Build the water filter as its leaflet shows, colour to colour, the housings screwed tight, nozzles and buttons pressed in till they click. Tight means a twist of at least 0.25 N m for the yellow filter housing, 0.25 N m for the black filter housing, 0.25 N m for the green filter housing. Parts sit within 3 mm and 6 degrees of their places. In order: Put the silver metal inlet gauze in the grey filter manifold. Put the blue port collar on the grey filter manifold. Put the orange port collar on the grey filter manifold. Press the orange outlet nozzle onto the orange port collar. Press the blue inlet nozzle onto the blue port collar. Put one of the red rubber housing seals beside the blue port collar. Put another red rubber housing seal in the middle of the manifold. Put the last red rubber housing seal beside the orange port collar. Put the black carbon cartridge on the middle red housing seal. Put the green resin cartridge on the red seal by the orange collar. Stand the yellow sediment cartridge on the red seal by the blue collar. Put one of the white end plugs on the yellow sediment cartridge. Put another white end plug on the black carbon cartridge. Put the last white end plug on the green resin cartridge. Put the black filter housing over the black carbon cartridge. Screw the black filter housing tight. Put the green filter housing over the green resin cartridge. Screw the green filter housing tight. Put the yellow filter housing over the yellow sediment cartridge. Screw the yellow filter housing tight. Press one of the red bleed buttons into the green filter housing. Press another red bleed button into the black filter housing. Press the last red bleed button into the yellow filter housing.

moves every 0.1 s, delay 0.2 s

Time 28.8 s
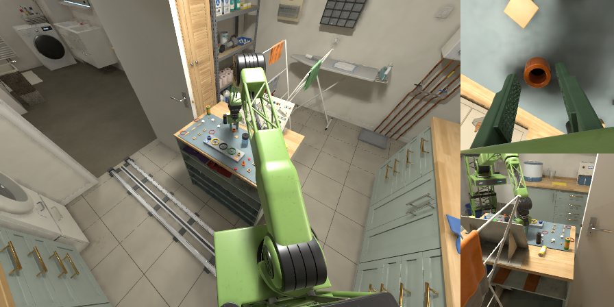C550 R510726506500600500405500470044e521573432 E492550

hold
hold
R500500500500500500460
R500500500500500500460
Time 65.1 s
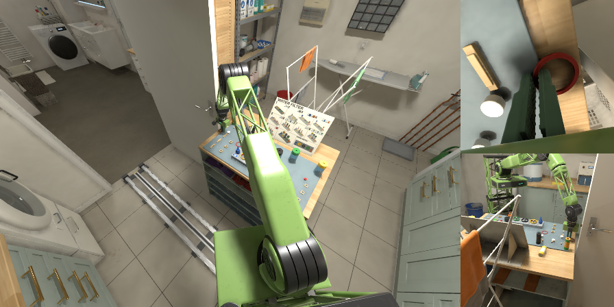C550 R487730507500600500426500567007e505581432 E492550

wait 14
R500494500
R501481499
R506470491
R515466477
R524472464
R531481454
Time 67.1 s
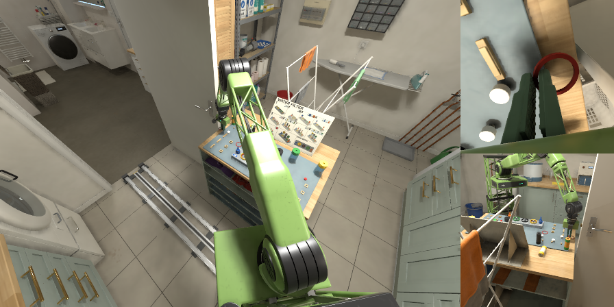C550 R490720502500600500426500567007e508569428 E492550

R534490449
R534495448
R535496447
R535497447
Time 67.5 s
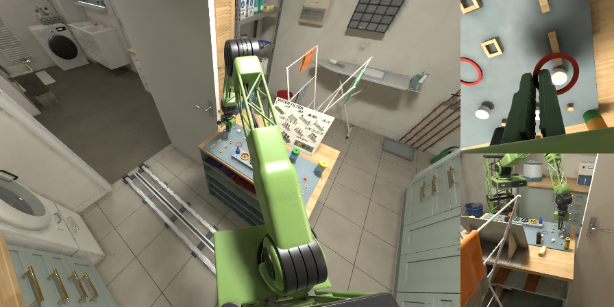C550 R502714484500600501426499567007e515552422 E492550

R535497447
R534498448
R534497448
R535497447
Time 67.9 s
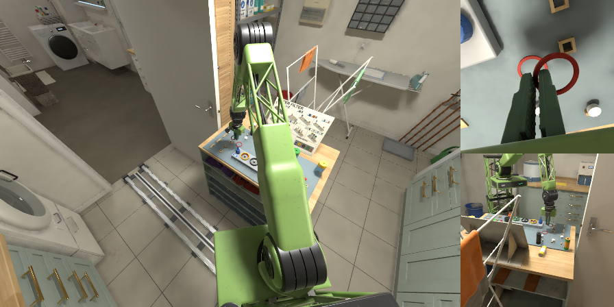C550 R518713459500600501426499567007e524542417 E492550

R535497448
R535498448
R533498449
R532499451
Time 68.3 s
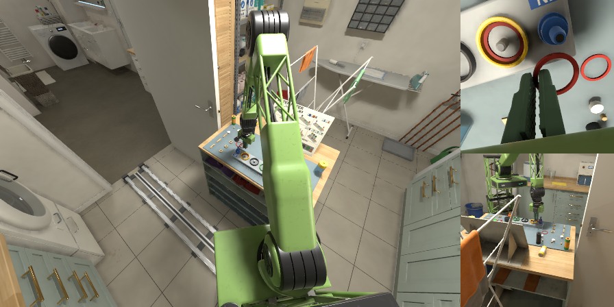C550 R533712436500600501426499567007e535535414 E492550

R528503458
R521508469
R513509480
R506506491
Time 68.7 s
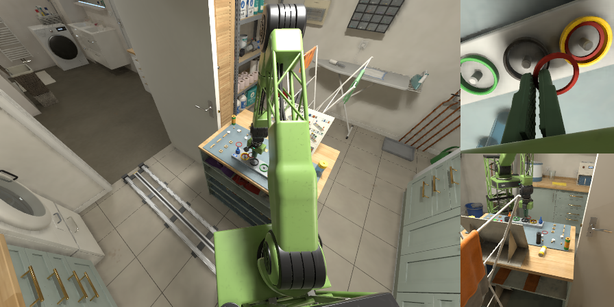C550 R545713418500600501426499567007e545534413 E492550

hold
R500500500
hold
R500502500
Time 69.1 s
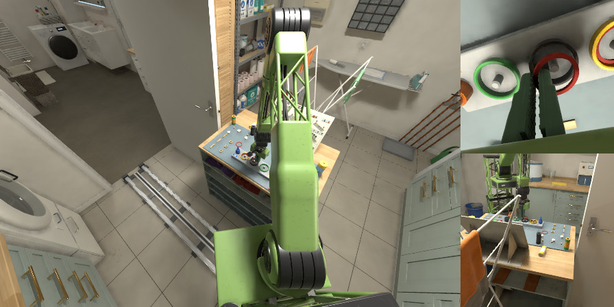C550 R547714416500600500426500567007e547535414 E492550

R500507500
R499511501
R499512501
R500509500
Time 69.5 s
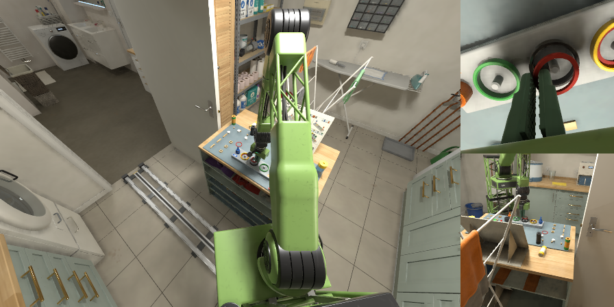C550 R547716416500600500426500567007e546538416 E492550

R500505500
R500503500
hold
hold
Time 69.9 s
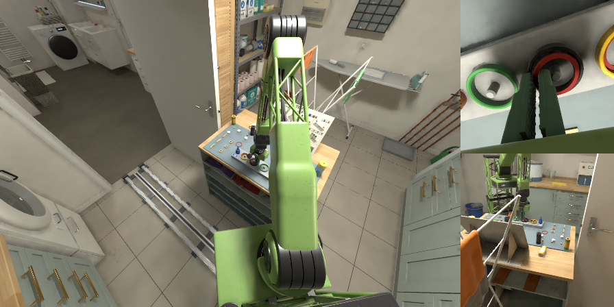C550 R546720416500600500426500567007e546541418 E492550

hold
R500500500500500500503
hold
hold
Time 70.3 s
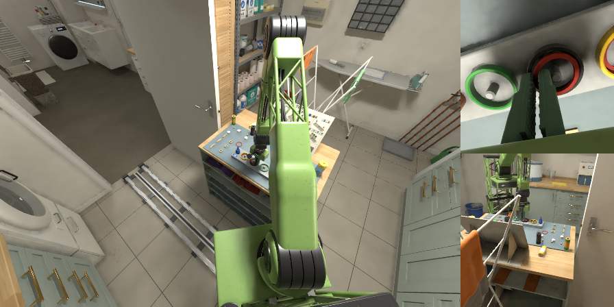C550 R546719416500600500426500567008e546540418 E492550

hold
R499496501
R499492501
R499490501
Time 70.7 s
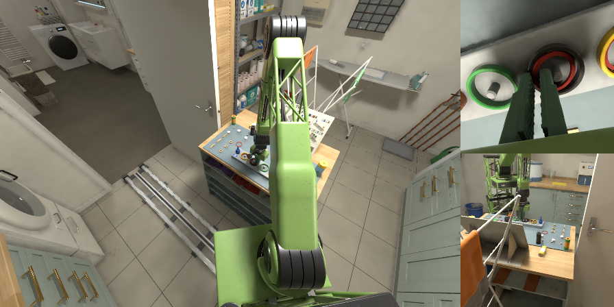C550 R546719416500600500426500567009e546540417 E492550

R499491501
R500495500
hold
hold
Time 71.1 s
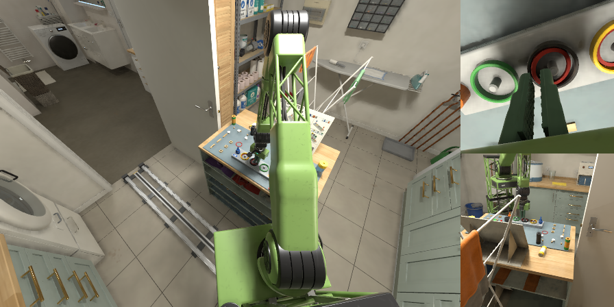C550 R546715416500600500426500567010e546537415 E492550

hold
R500500496500508500490
R500499492500517500500
R500499489500523500500
R499500488500525500500
